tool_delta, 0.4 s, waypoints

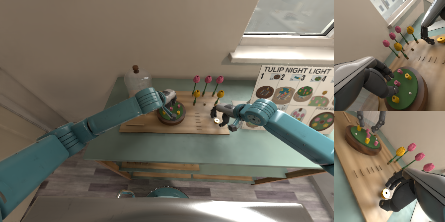R 252 516 324, 0 100 0, -36 0 93, 40, tips 15 19 124, 24 74 125, 6 74 125. L 16 460 367, 8 98 16, -41 18 -89, 25, tips 16 -26 125, 24 -66 126, 7 -66 125. Base. Camera 548, 0 81 59, 100 0 0

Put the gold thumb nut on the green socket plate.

R500500504500500500499t500500500i500500500m500500500 L500535482542499502498t499497500i500500500m500500500 B500501500
